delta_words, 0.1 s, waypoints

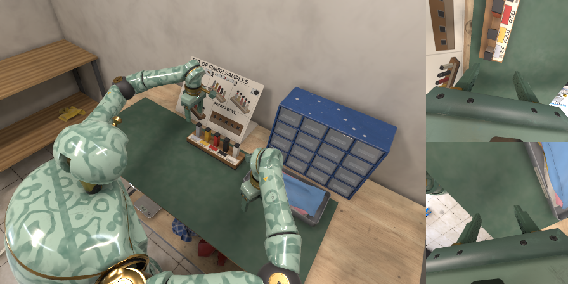R 168 723 426, -1 100 0, 85 1 53, 66. L -49 706 843, 1 100 0, -59 1 -81, 68. Base. Camera 884, 3 72 69, 100 -5 0

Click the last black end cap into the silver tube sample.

R right 0 L left 49 up 21 near 35 tipaway 0 open 7 B500501500
